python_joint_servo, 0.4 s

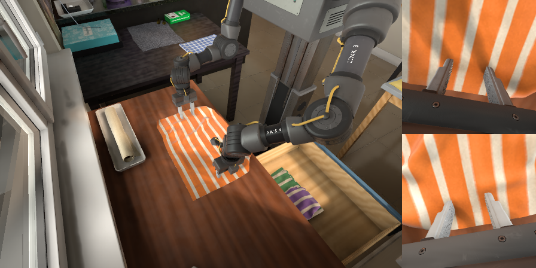R joints 10 -5 6 78 -63 -83 -29, 440 -136 817, 2 21 -98, 100 -5 1, 50. L joints 50 32 -89 75 -55 -19 31, 465 236 815, 0 -14 -99, -100 5 0, 51. Torso joints 940. Camera 783 602 1606, -32 -57 -76, -86 51 -1
right.servo_j([0.170, -0.089, 0.104, 1.356, -1.093, -1.450, -0.515])
right.gripper.move(0.050)
left.servo_j([0.877, 0.553, -1.551, 1.305, -0.959, -0.339, 0.539])
left.gripper.move(0.051)
torso.move(0.940)

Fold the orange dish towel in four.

right.servo_j([0.175, -0.073, 0.072, 1.337, -1.064, -1.424, -0.515])
right.gripper.move(0.045)
left.servo_j([0.874, 0.545, -1.553, 1.284, -0.953, -0.332, 0.527])
left.gripper.move(0.047)
